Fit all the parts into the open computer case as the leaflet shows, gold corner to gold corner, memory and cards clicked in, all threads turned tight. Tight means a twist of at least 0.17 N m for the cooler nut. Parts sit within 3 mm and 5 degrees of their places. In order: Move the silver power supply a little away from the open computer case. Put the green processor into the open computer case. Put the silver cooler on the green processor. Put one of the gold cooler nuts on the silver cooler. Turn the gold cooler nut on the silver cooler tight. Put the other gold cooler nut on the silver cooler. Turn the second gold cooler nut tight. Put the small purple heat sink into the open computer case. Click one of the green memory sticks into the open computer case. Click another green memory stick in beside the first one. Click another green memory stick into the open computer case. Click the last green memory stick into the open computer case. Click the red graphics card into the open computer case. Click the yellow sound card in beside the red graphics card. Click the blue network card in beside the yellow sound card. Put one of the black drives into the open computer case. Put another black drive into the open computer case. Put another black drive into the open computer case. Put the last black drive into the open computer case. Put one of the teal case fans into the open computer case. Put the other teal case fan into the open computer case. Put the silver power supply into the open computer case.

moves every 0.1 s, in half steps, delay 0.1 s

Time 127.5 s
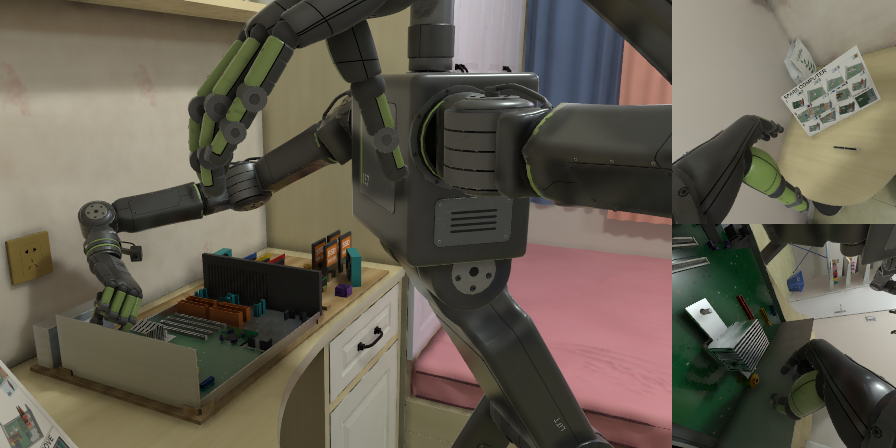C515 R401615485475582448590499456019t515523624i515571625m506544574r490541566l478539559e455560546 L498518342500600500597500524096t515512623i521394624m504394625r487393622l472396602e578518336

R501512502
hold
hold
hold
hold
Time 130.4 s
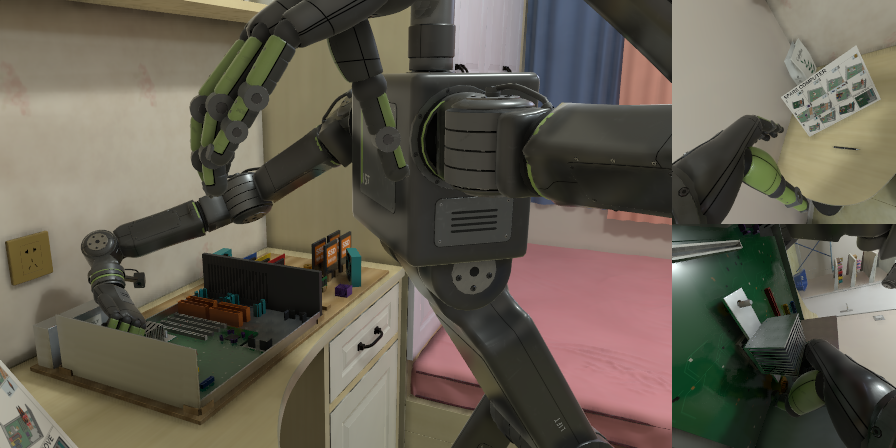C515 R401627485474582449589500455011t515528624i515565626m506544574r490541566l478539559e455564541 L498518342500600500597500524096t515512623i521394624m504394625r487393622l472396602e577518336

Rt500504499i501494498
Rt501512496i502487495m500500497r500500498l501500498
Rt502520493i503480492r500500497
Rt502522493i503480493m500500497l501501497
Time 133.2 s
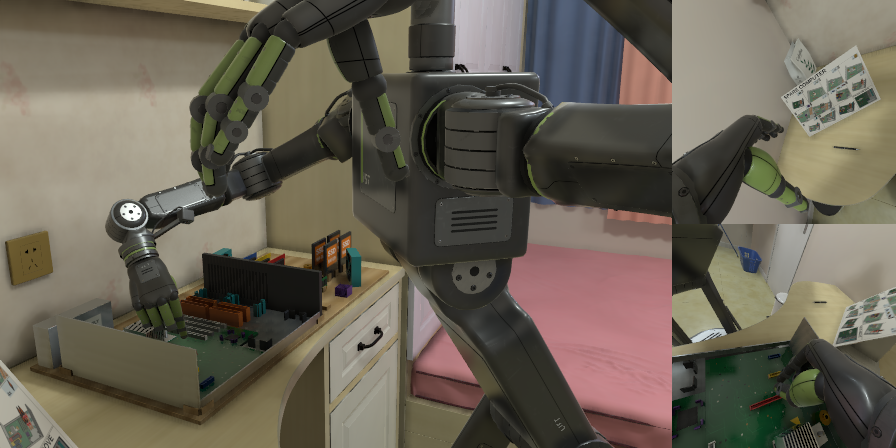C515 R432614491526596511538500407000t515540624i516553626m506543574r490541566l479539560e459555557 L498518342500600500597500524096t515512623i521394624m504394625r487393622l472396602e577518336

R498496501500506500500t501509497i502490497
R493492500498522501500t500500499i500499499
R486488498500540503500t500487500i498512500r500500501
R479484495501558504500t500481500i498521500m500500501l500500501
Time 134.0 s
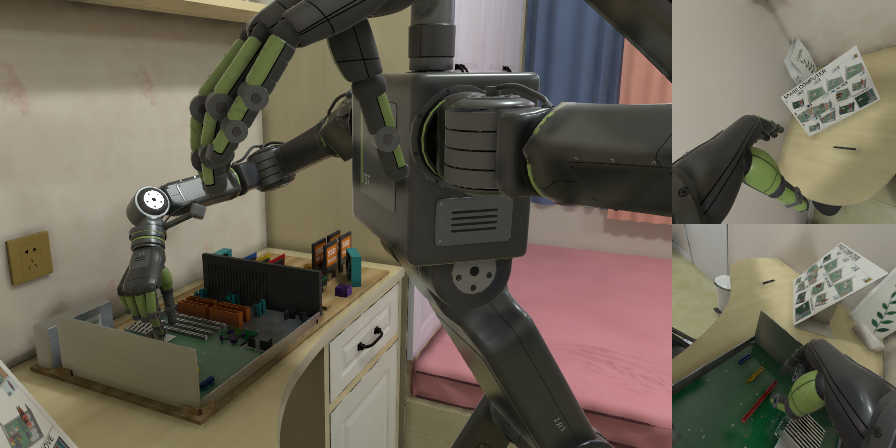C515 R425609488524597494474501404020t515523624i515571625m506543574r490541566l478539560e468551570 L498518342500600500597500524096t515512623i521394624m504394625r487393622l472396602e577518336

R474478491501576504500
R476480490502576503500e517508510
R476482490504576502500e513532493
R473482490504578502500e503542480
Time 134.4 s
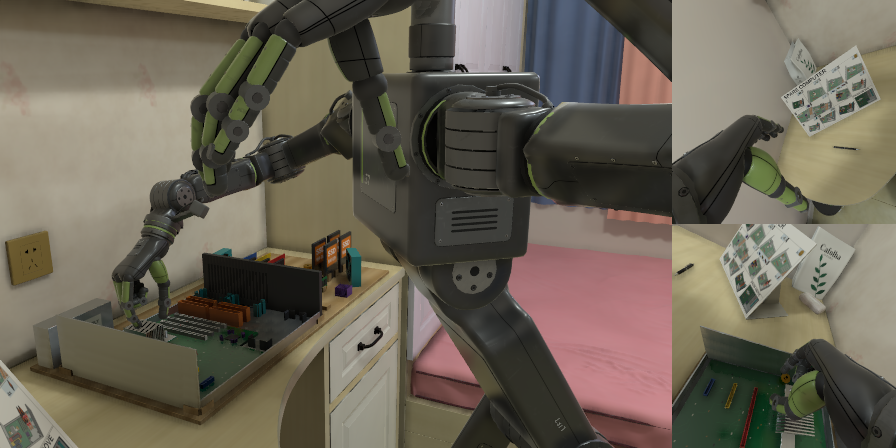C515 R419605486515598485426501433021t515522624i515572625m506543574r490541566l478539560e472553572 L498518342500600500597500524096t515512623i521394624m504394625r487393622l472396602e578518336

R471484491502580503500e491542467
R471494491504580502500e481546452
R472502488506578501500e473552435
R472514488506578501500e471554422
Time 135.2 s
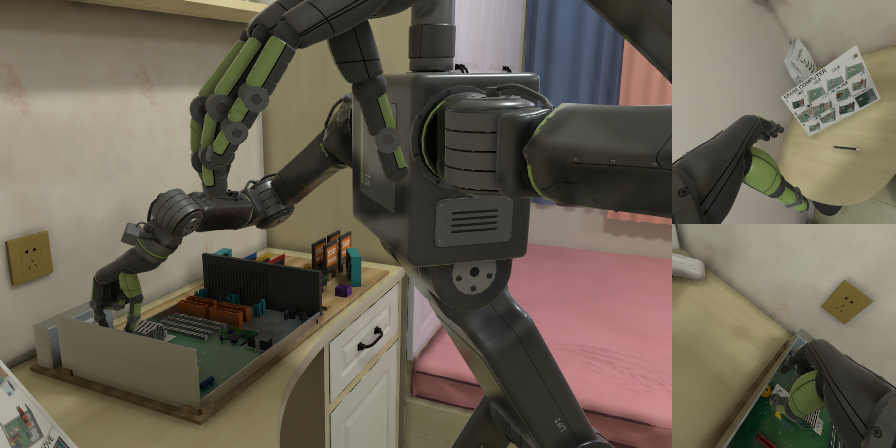C515 R406610481495599485406500534021t515522624i515572625m506543574r490541566l478539560e465572548 L498518342500600500597500524096t515512623i521394624m504394625r487393622l472396602e577518336

R498534501502508499500
hold
R502504503
hold
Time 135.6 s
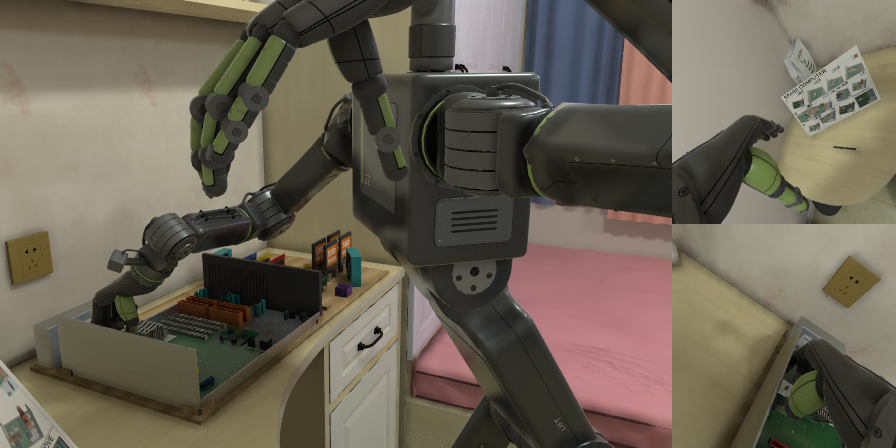C515 R406616481495599487408500540021t515522624i515572625m506543574r490541566l478539560e466574546 L498518342500600500597500524096t515512623i521394624m504394625r487393622l472396602e577518336

R501498502
R501502502
R501516502
R501530502500502500500
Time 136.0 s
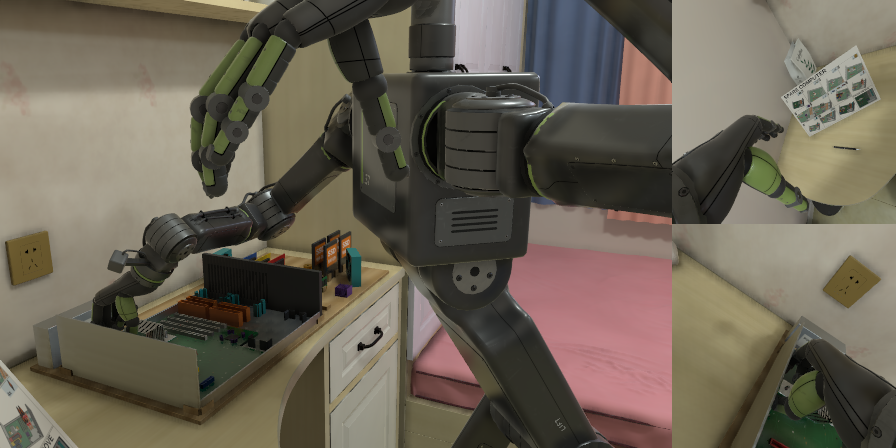C515 R406616481495599487408500539021t515522624i515572625m506543574r490541566l478539560e466574546 L498518342500600500597500524096t515512623i521394624m504394625r487393622l472396602e577518336

R501530502
R501526502
R501524502
R501524502
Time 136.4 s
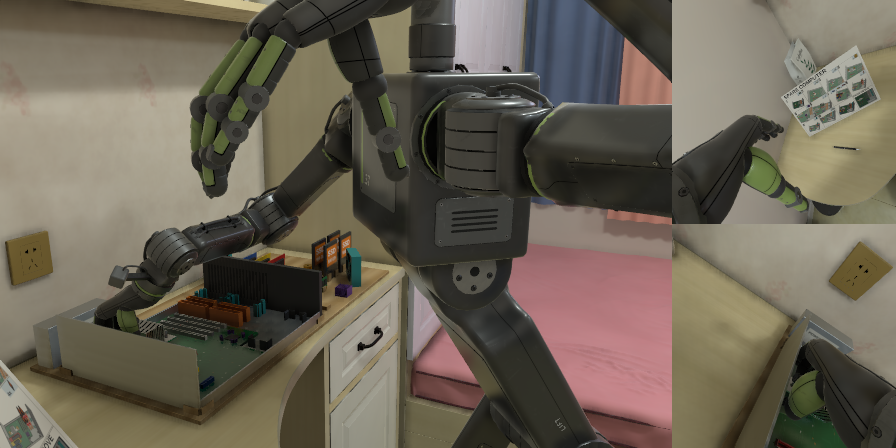C515 R406623480495599487408500540021t515522624i515572625m506543574r490541566l478539560e468576545 L498518342500600500597500524096t515512623i521394624m504394625r487393622l472396602e577518336

R501518502
R501512502
hold
R501500502
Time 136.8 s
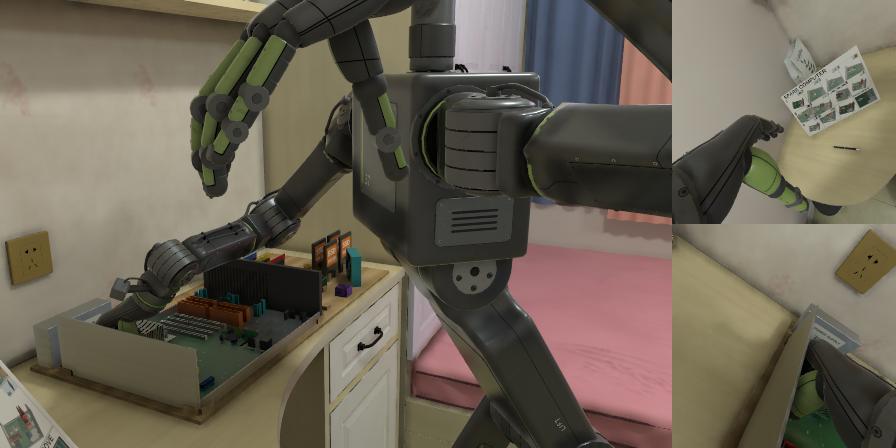C515 R406627481495599487408500540021t515522624i515572625m506543574r490541566l478539560e469578544 L498518342500600500597500524096t515512623i521394624m504394625r487393622l472396602e577518336

hold
hold
Rt500506500i500495500
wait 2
Rt500505500i500495500
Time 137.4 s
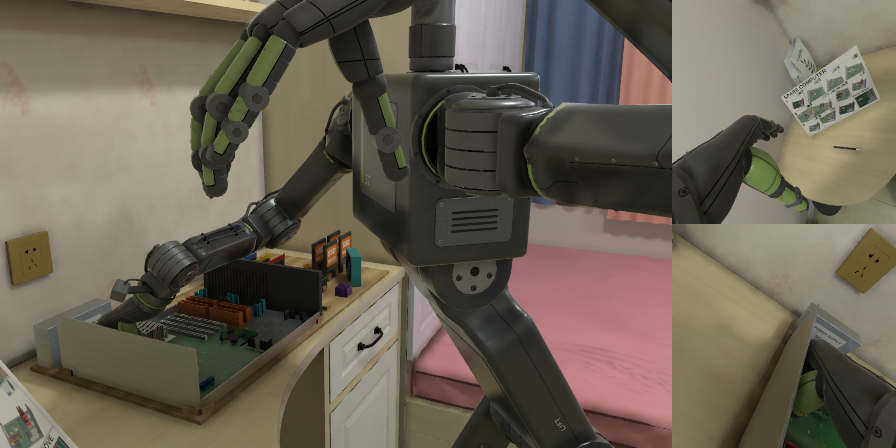C515 R406627480495599487408500540015t515526624i515569625m506543574r490541566l478539560e469578544 L498518342500600500597500524096t515512623i521394624m504394625r487393622l472396602e577518336

Rt500504500i500495500
Rt500504500i500495500
Rt500504499i500496499
Rt501512496i501488496m500500497r500500498l501500498
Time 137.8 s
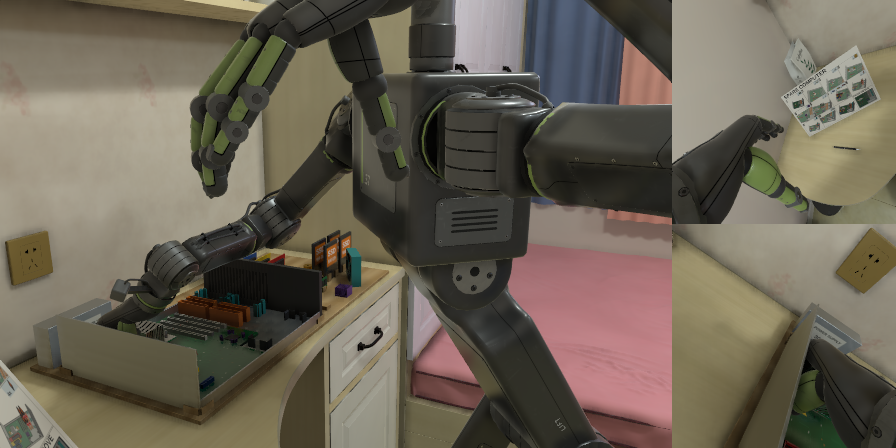C515 R406627480495599487408500540010t515529625i515565626m506543574r490541566l478539560e469578544 L498518342500600500597500524096t515512623i521394624m504394625r487393622l472396602e577518336

Rt502520493i503481493r500500497
Rt502521493i503480493m500500497l501500497
Rt502521493i503480493m500500497r500500497l501500497
Rt502517495i503484495m500500497r500500497
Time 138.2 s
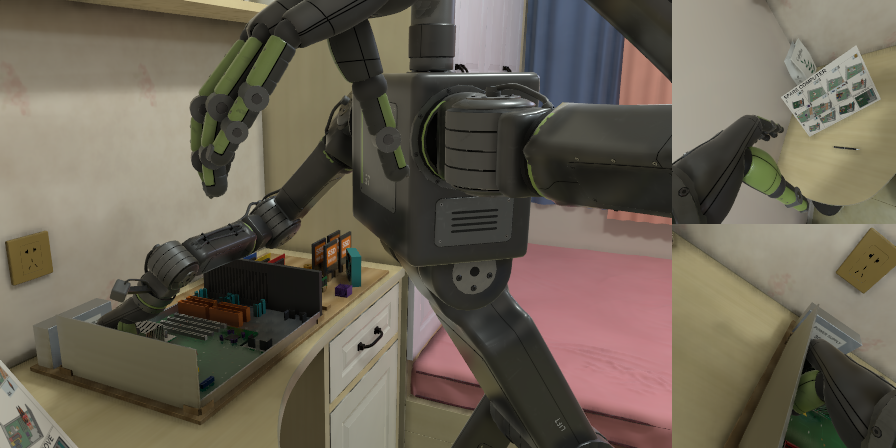C515 R406627480495599487408500540007t515531624i515563625m506543571r490540564l479539558e469578544 L498518342500600500597500524096t515512623i521394624m504394625r487393622l472396602e577518336

Rt501510497i502490497m500500497l501500498
Rt501508498i501492498m500500497r500500497l500500498
Rm500500497l500500498
R506496501m500500497r500500497l500500498
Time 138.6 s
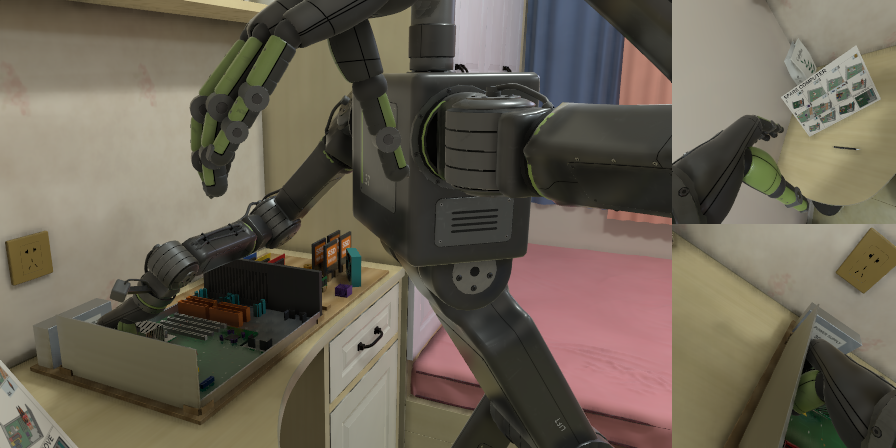C515 R406627480495599487408500540008t515531624i516563625m506544568r491540561l480539555e469578544 L498518342500600500597500524096t515512623i521394624m504394625r487393622l472396602e577518336

R510496497m500500497l500501498
R516496496
R520494493m500501498r499501498
R521492492
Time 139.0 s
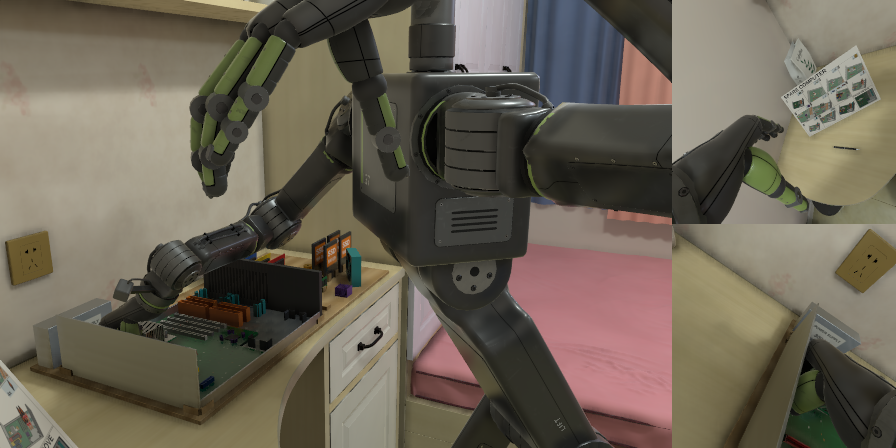C515 R408627480495599487408500540008t515531624i515564625m506544564r491540558l479540552e469578544 L498518342500600500597500524096t515512623i521394624m504394625r487393622l472396602e577518336

R520490493l500501499
R516482496t501510497i502490497r500502499e496494501
R512474496t501512496i502488496
R507468500t501514496i502486496l500501500
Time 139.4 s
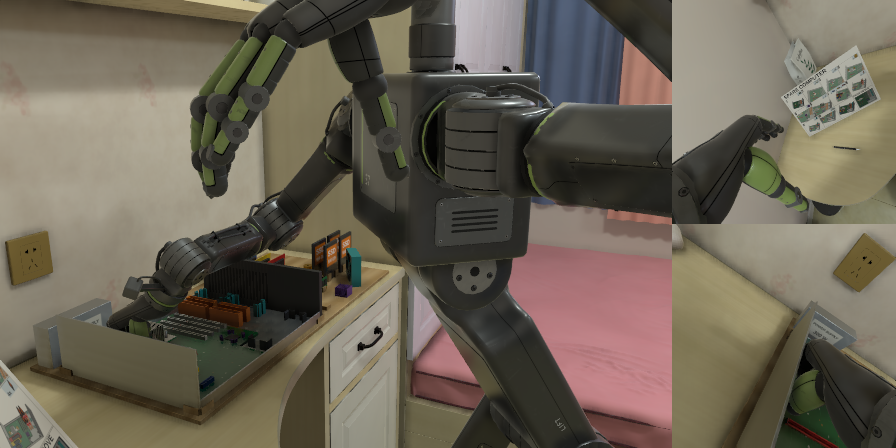C515 R412625478495599487408500540008t515531624i515563625m506545563r490541556l478541551e470578544 L498518342500600500597500524096t515512623i521394624m504394625r487393622l472396602e578518336

R506470501t501516495i502485495
R504480502t502518494i503483494
Rt502520493i503481493
hold
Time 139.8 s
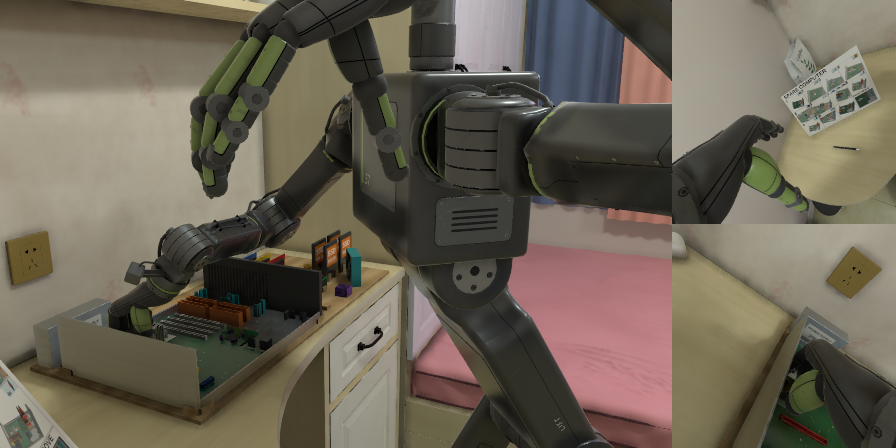C515 R413619477494599487409500540007t515531624i516563625m506545563r490543556l478542551e469577544 L498518342500600500597500524096t515512623i521394624m504394625r487393622l472396602e578518336

Ri503481493
hold
hold
R501484502
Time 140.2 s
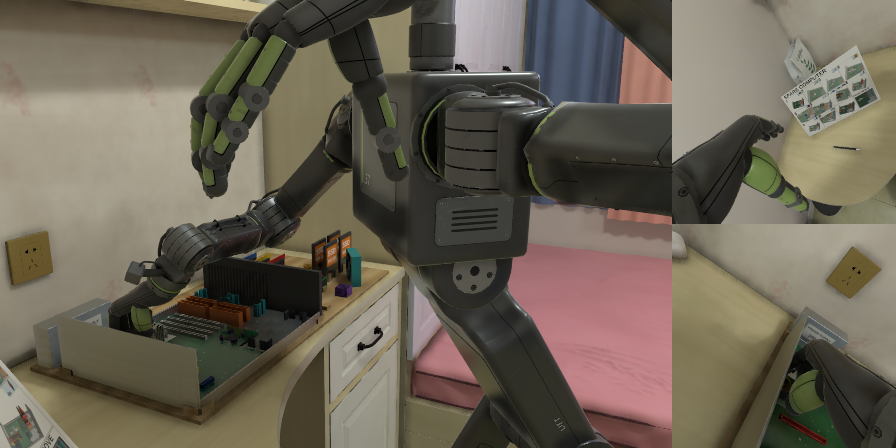C515 R413619477495599487408500540007t515532624i516563625m506545563r490543556l478542551e469577544 L498518342500600500597500524096t515512623i521394624m504394625r487393622l472396602e578518336

R501464502500498500500
R514464510500480500500
R533484518500456500500
R549502524500438500500e527458589
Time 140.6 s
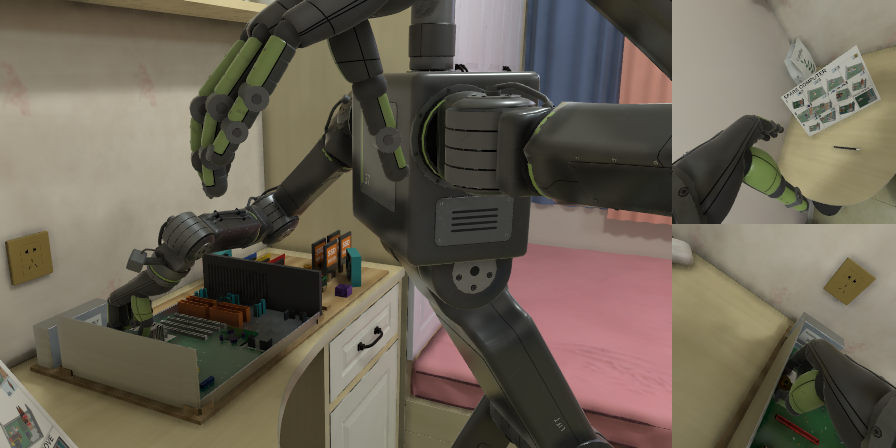C515 R414614478495599487406500534007t515532624i516563625m506545563r490543556l478542551e468575547 L498518342500600500597500524096t515512623i521394624m504394625r487393622l472396602e578518336

R556508526500428500500e532446595
R559510527500424500500e535438590
R559510527500424500500e532432578
R557510525499424498500
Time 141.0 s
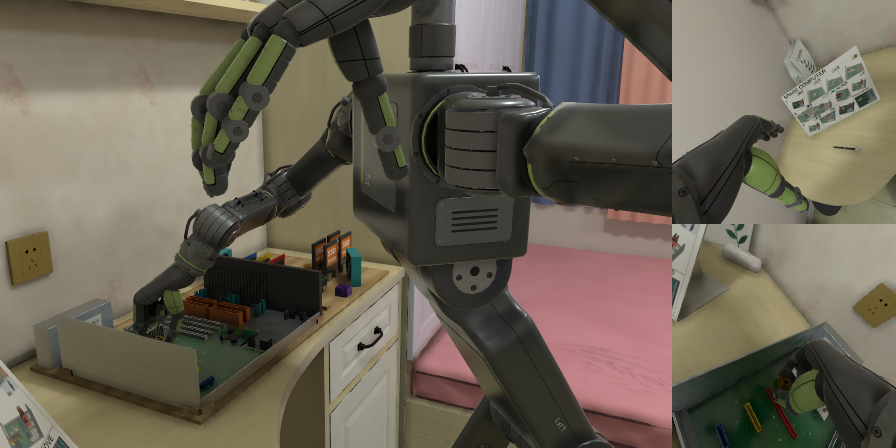C515 R428616484503599487403500476007t515532624i516563625m506545563r490543556l478542551e476561570 L498518343500600500597500524096t515512623i521394624m504394625r487393622l472396602e578518336

R557512525499424498500
R556512526499424498500
R556510526499424498500
R554510523499428498500
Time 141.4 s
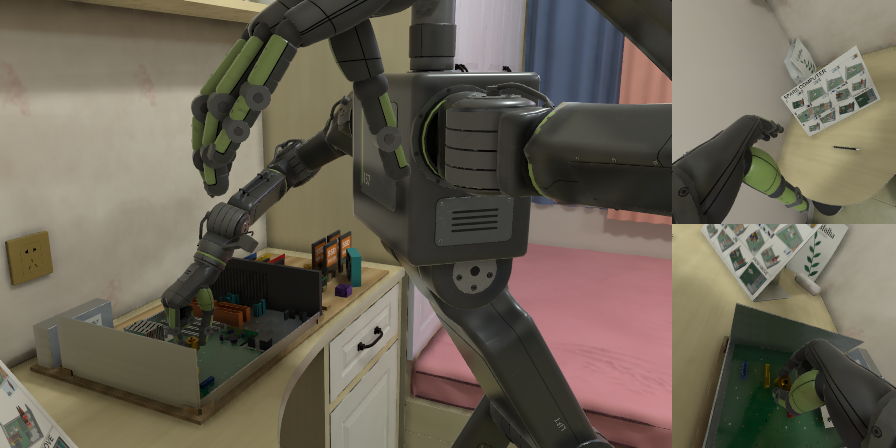C515 R441618489511599491432501427007t515532624i516563625m506545563r490543556l478542551e480547579 L498518342500600500597500524096t515512623i521394624m504394625r487393622l472396602e578518336

R551510523500432500500
R546510519500438500500t504520494
R539510516499446498500e493488500
R529512513499458498500t503517495i502483494
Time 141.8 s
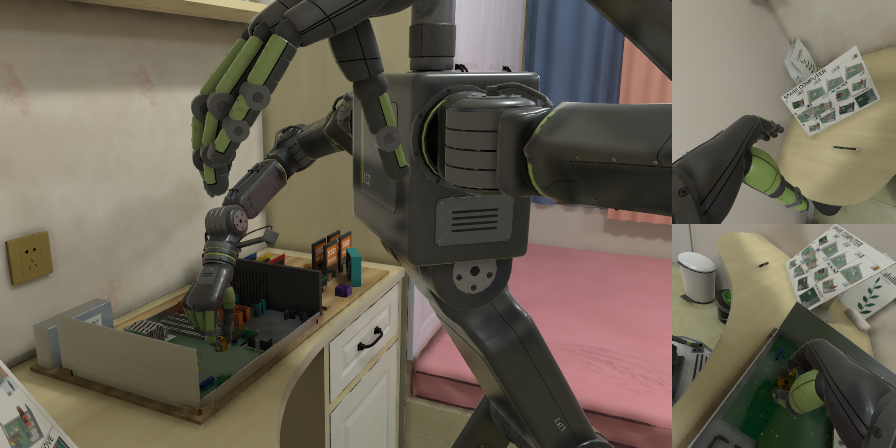C515 R451620493514599497470501405007t515532624i516563625m506545563r490543556l478542551e480543581 L498518342500600500597500524096t515512623i521394624m504394625r487393622l472396602e578518336

R515518507t502515495i502485495
R506520501500494500500t501508498i501491498m500501499l500500499
R501510502i501492498
hold
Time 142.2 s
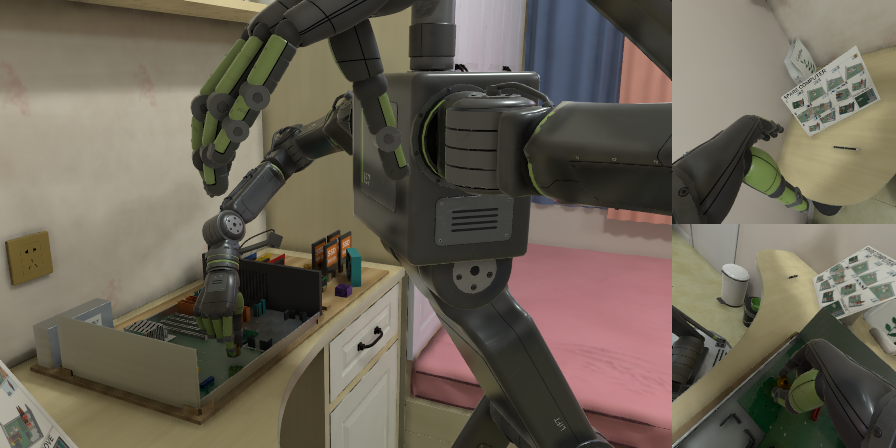C515 R455624495515599499488500401007t516532624i516563625m506545563r490543556l478542551e478544580 L498518342500600500597500524096t515512623i521394624m504394625r487393622l472396602e578518336

hold
R500500500
R500502500
R502508499
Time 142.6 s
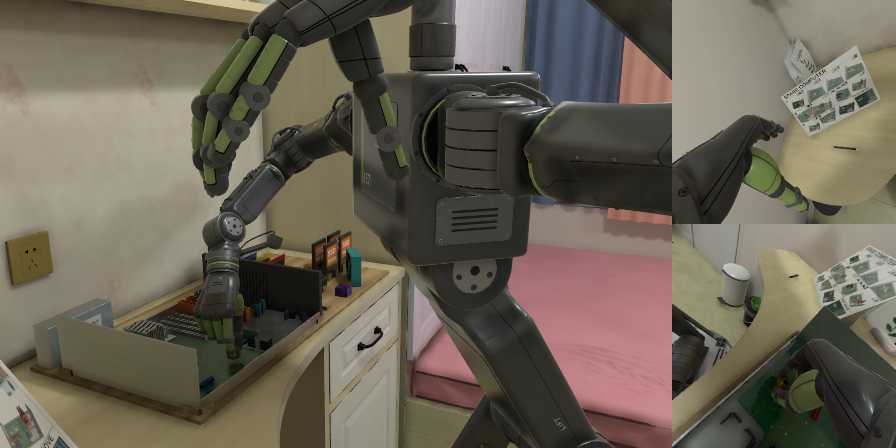C515 R455625495514599499488500401009t516531624i516564625m506546562r490543556l478542550e478544580 L498518342500600500597500524096t515512623i521394624m504394625r487393622l472396602e578518336

R500510497
R500510500
R500506500
hold
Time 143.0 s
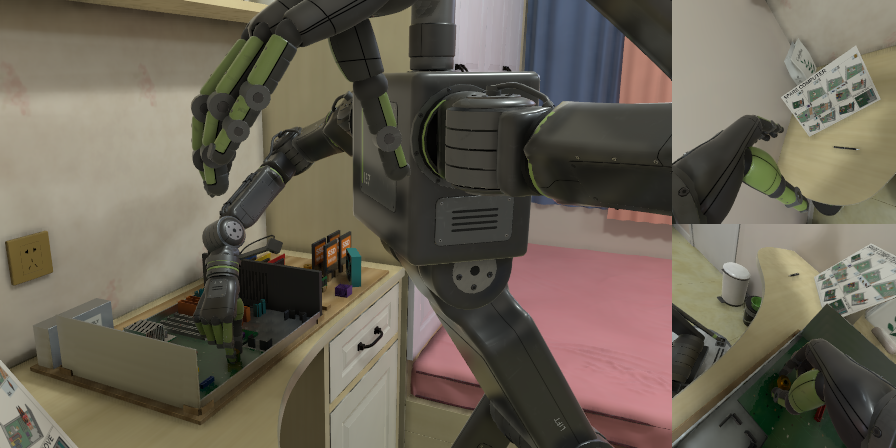C515 R455627495514599499488500401009t516531624i516564625m506546562r490543556l478542550e478545579 L498518342500600500597500524096t515512623i521394624m504394625r487393622l472396602e578518336

hold
hold
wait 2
R501500502
hold
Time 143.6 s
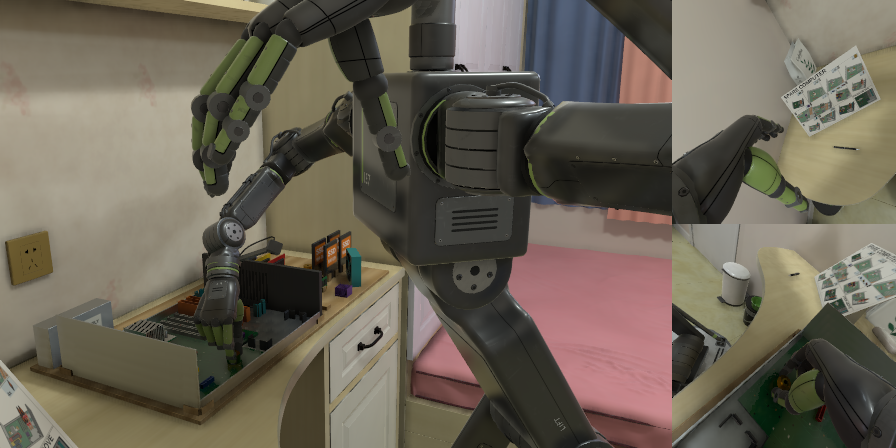C515 R455627495514599499488500401009t516531624i516564625m506546562r490543556l478542550e478546579 L498518342500600500597500524096t515512623i521394624m504394625r487393622l472396602e578518336

R500500500
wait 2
Rt500507498i501493498
Rt500503499i500497499
Rt500499500i500501500
Rt500497500i500503500
Rt500495500i500505500
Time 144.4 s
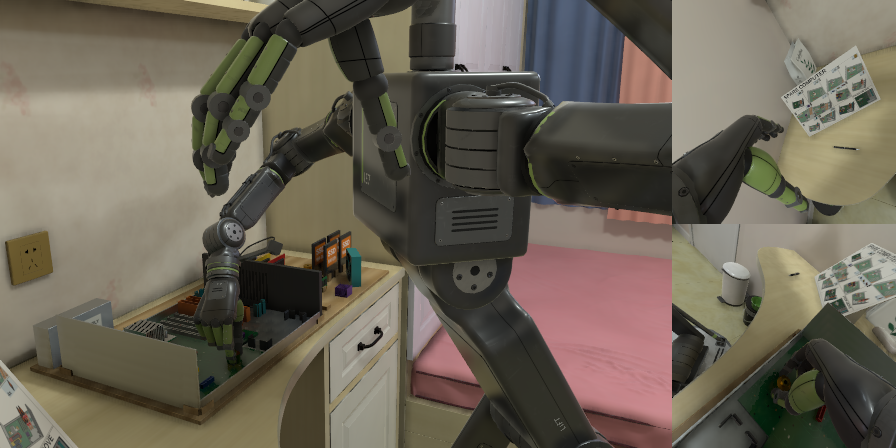C515 R455627495514599499488500401011t516530624i515565625m506546562r490543556l478542550e478546579 L498518342500600500597500524096t515512623i521394624m504394625r487393622l472396602e578518336

Rt500491500i500508500m500499505r500498503l500500503
Rt500494500i500505500m500498507r500498506l500499503
Rm500499508r500498506l501498506
Rt499499500m500499507r500500503l501499503
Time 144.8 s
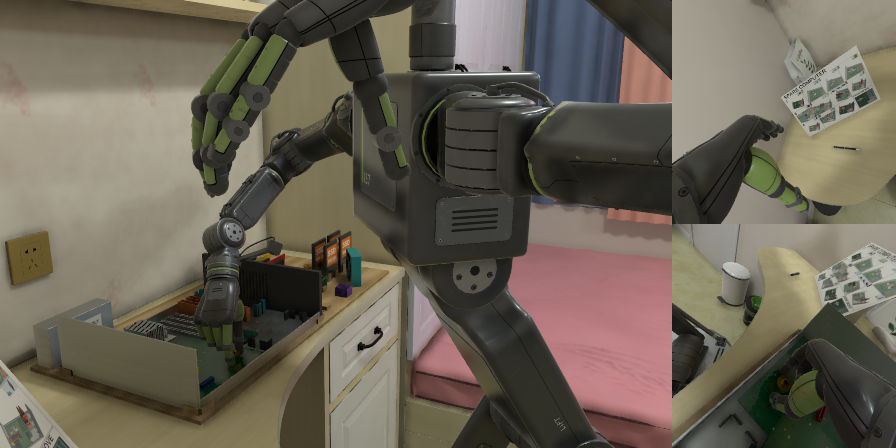C515 R455627495514599499488500401021t516522624i516571625m506544566r490541559l478541553e478546579 L498518342500600500597500524096t515512623i521394624m504394625r487393622l472396602e578518336

Rm500500505r500500502l501498504
R501498502498500501500i499500500m500500502r500500502l501499503
R501498502500500510500m500500502
R501498502502500520500r500500502l500500502
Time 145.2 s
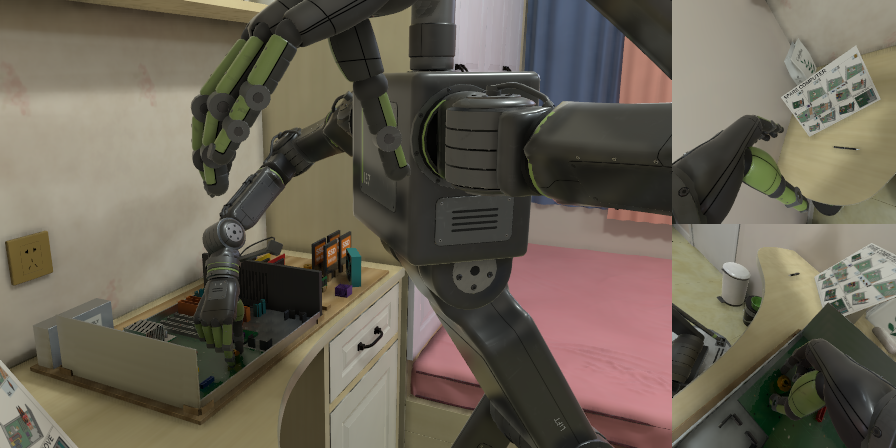C515 R455627495514599498488500401021t515521624i515572625m506543573r490540563l479539557e478546579 L498518342500600500597500524096t515512623i521394624m504394625r487393622l472396602e578518336

R506500501505498531500r500500502
R508500501505498538500
R510500500503500542500e537514513
R509500499504500544500e545528512
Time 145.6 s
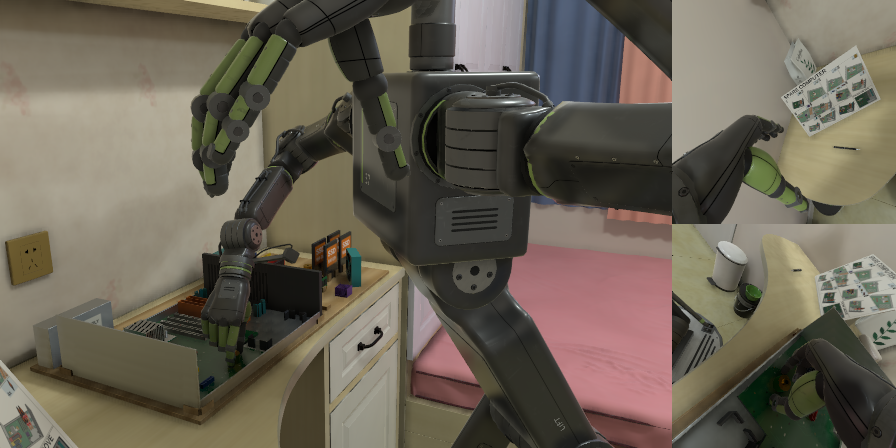C515 R455628495493600501489501401021t515521624i515572625m506543574r490540565l479539559e481545581 L498518342500600500597500524096t515512623i521394624m504394625r487393622l472396602e578518336

R507502500505500545500e551536510
R507504500505500548500
R507506500506500550500
R506506501507500547500e559542500
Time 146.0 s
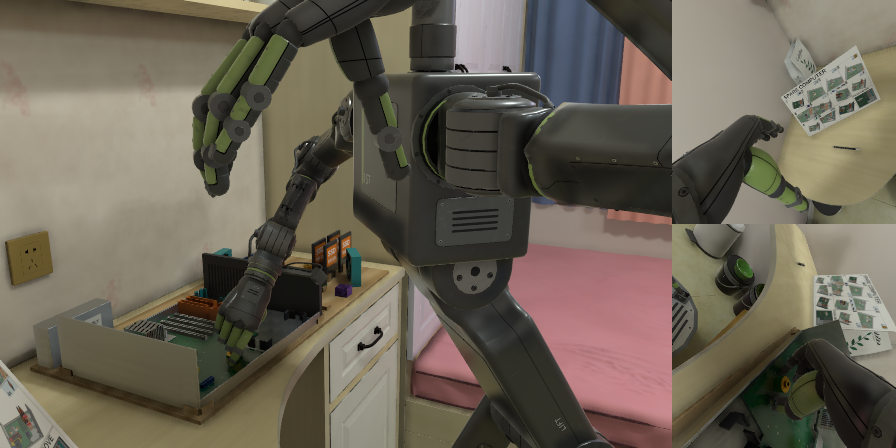C515 R456628494460592504489500401021t514521624i515572625m506543574r490540566l479539559e492552583 L498518342500600500597500524096t515512623i521394624m504394625r487393622l472396602e577518336

R501502502503500528500
R500500503t501501500
R498500501501498502500
hold
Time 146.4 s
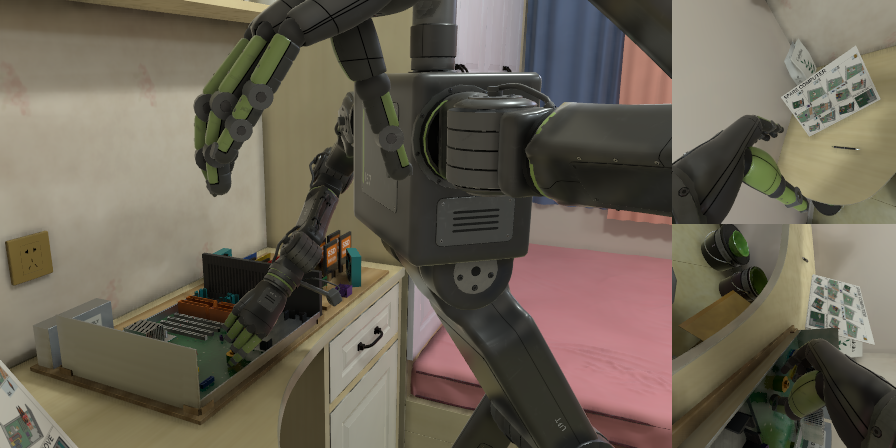C515 R456628495441581506489500401021t515521624i515572625m506543574r490540566l479539559e500557583 L498518342500600500597500524096t515512623i521394624m504394625r487393622l472396602e577518336

hold
Rt500505500i500495500
R500500500501500502500
Rt500505500i500495500
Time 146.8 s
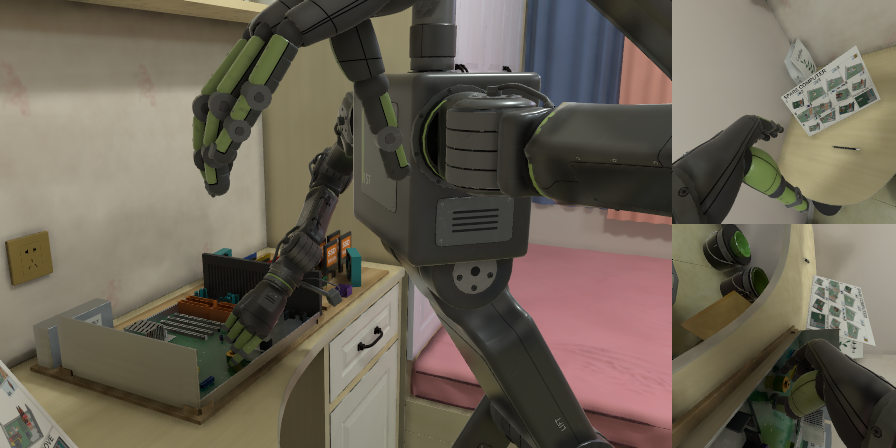C515 R456628495441580507489500401017t515524624i515570625m506543574r490540566l479539559e500557583 L498518342500600500597500524096t515512623i521394624m504394625r487393622l472396602e577518336

Rt500505500i500495500
Ri500495500
R498498501t500505500i500495500
R498496501t500504500i501494500
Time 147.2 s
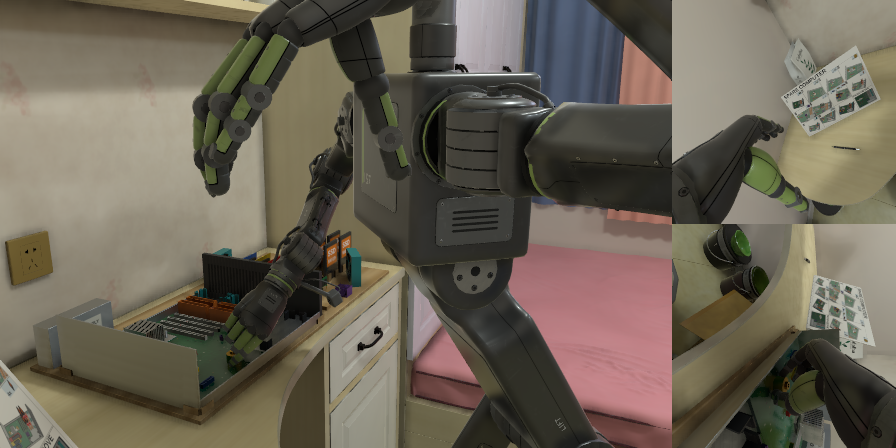C515 R456628494441580507489501401010t515529625i515565626m506543574r490540566l479539559e500558583 L498518342500600500597500524096t515512623i521394624m504394625r487393622l472396602e577518336

R498490501499500498500t501504499i501495499
R498484501497500490500t501509497i502491497m500500497r500500498l500501498
R496482501498500480500t501512496i502488496r500500497l501500497
R491486501498500470500t501513496m500500497l501501497
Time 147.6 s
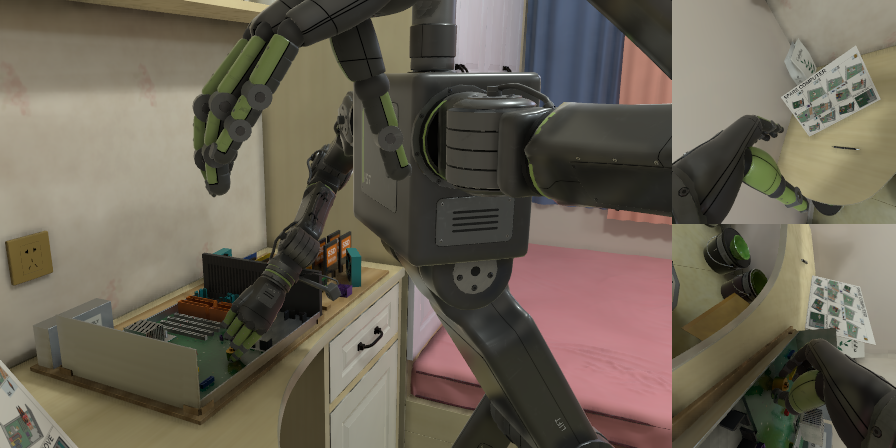C515 R456626495445583506489500401008t515530624i516562625m506543573r490540565l478539558e499556584 L498518342500600500597500524096t515512623i521394624m504394625r487393622l472396602e577518336

R491490501496500461500t501515496i502486496m500500497r500500497l501501498
R491490501495500455500t501516495i502484495m500500497r500500497l501500498
R492492503495502455500t502519494i503481493m500500497l500500498
R491494501495502455500t502521493i503479492m500500497r500500497l500500498
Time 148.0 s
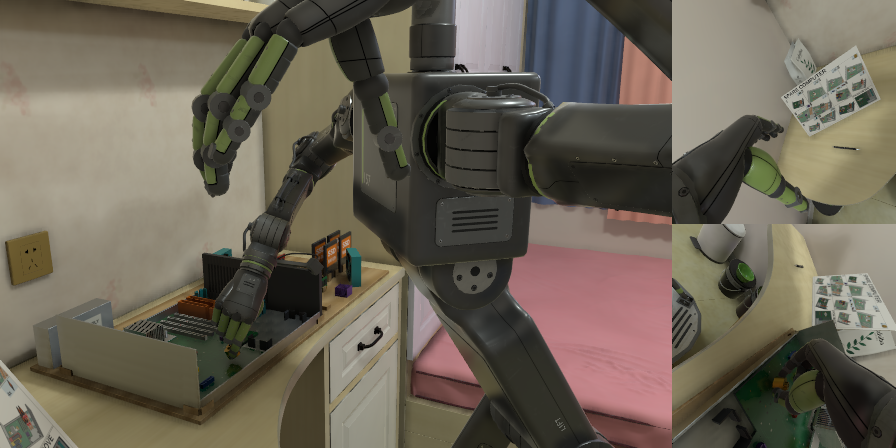C515 R455624495476597504489501401006t515531624i516562626m506543569r490540561l479540555e488547583 L498518342500600500597500524096t515512623i521394624m504394625r487393622l472396602e577518336

R492496503495502455500m500500497l500500498
R493496500495500455500t503522493i502479492m500500497r500501497l500501498
R491498501494500450500m500500497l500501498
R488500501493502439500e476536473
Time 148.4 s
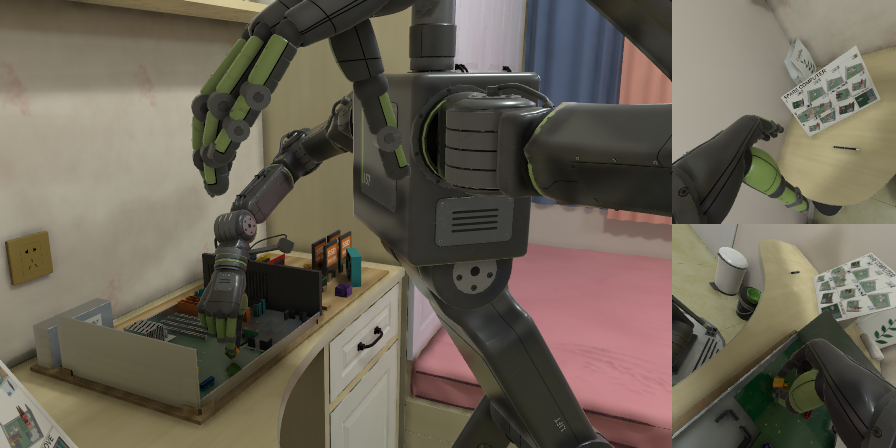C515 R454624495511599500489501401006t515532624i516562626m506544565r490541558l479541552e481547580 L498518342500600500597500524096t515512623i521394624m504394625r487393622l472396602e577518336

R488500501490502428500t503521492m500501498r499501499l500501499e472552461
R490502500488502425500
R487504499489500427500
R491506501492500437500m500501499r500501499l500500499
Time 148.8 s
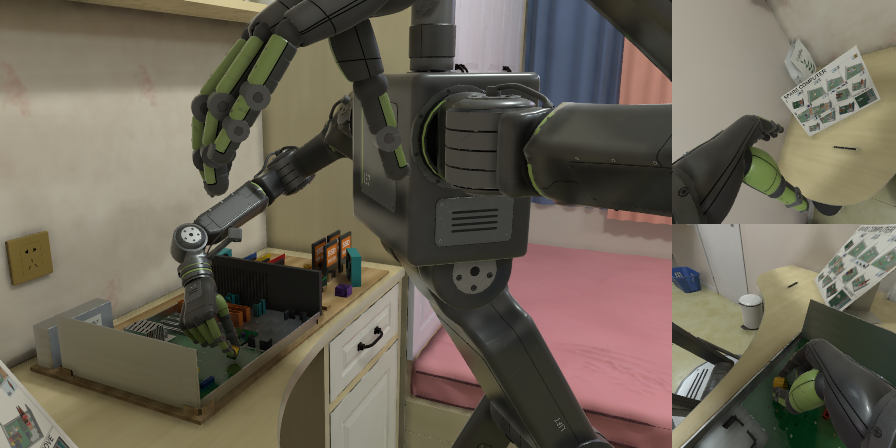C515 R453624495555583494488500401006t515532624i516562626m506544563r490542557l478542551e476556573 L498518342500600500597500524096t515512623i521394624m504394625r487393622l472396602e578518336

R494506502495500452500
R498504501497500472500
hold
hold
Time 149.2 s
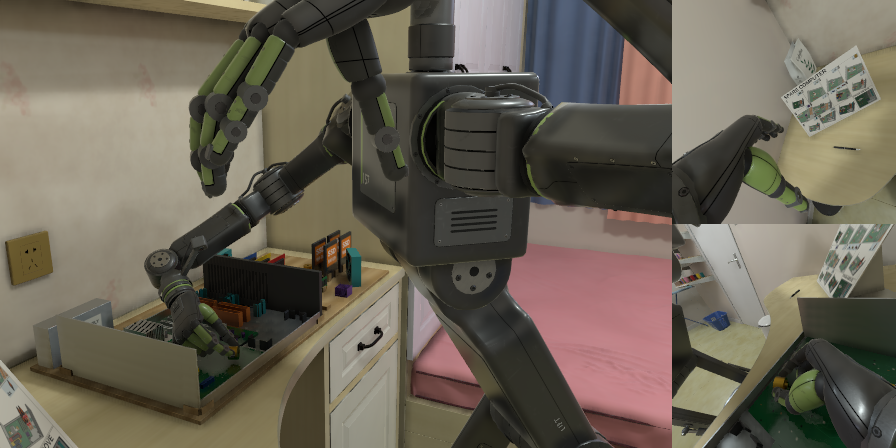C515 R453625495578562491488500401006t515532624i516562626m506545562r490543556l478542551e470564562 L498518342500600500597500524096t515512623i521394624m504394625r487393622l472396602e577518336

hold
hold
R501504504502500506500
R501508504503500510500
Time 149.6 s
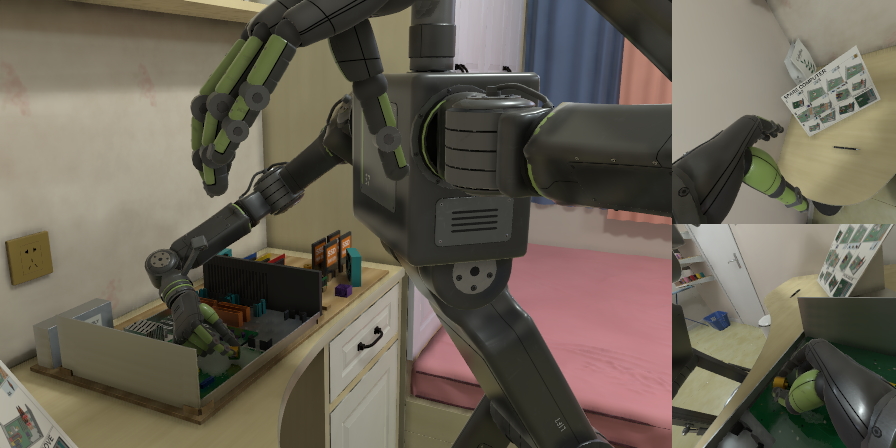C515 R453625495577563491488500401006t515532624i516562626m506545562r490543556l478542551e470564562 L498518342500600500597500524096t515512623i521394624m504394625r487393622l472396602e577518336

R502506503501500509500
R501504502502500506500
R501504502
R501506502
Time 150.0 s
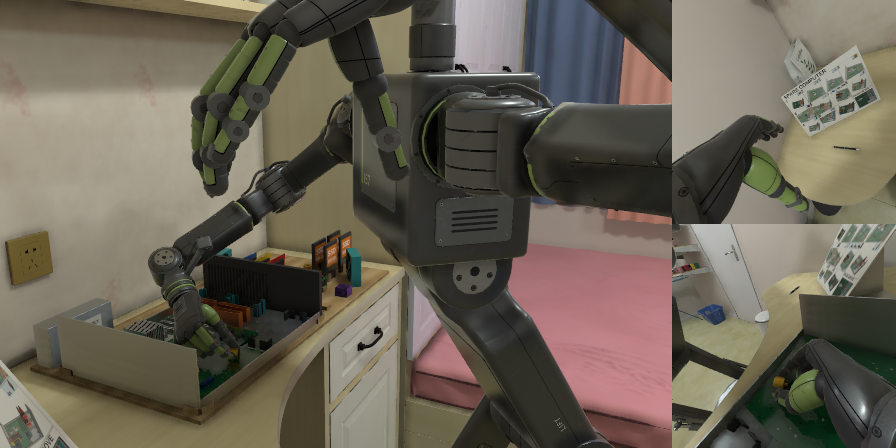C515 R453626495573567492489501401007t516532624i516562626m506545562r490543556l478542551e471563564 L498518342500600500597500524096t515512623i521394624m504394625r487393622l472396602e577518336

hold
hold
Rt501516495i502484494
Rt500505499i500494499
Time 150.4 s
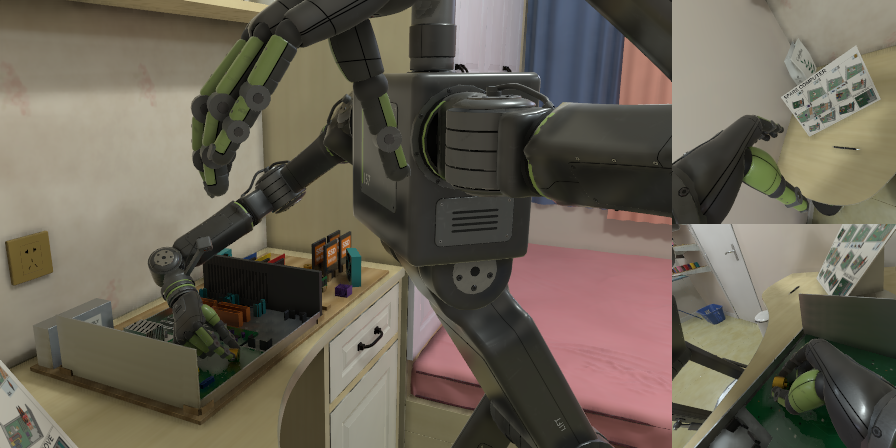C515 R453626495573567492489501401007t517532624i516562626m506545562r490543556l478542551e471564564 L498518342500600500597500524096t515512623i521394624m504394625r487393622l472396602e577518336

Rt500499500i500501500
Rt500497500i500503500
Rt499495500i500504500
Rt499490500i500509499m500499505r500500503l500499504
